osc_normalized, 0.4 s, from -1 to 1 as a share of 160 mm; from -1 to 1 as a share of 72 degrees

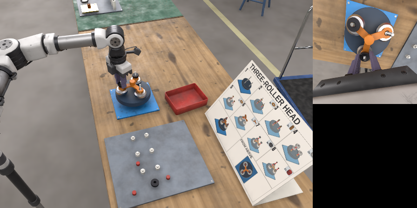R 575 439 110, 1 0 -100, 67 -74 1, 27. Base. Camera 706 -386 842, 2 69 -72, 100 -2 1

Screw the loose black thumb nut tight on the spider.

[0.000, 0.000, 0.000, 0.002, 0.002, -0.066, 0.24, 0.000, 0.000, 0.000]
